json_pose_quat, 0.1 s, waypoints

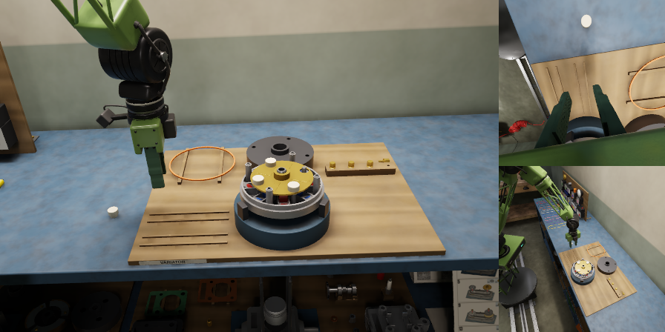R 699 87 102, 0 -1 -100, 78 62 0, 38. Base. Camera 218 -441 538, 71 48 -51, 54 -84 -4
{"arm": {"position": [0.699, 0.087, 0.102], "rotation": [0.003, 0.434, 0.901, -0.002], "gripper": 0.038}, "base": [0.000, 0.000, 0.000]}

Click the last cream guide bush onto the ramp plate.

{"arm": {"position": [0.668, 0.174, 0.062], "rotation": [-0.001, 0.434, 0.901, -0.003]}}
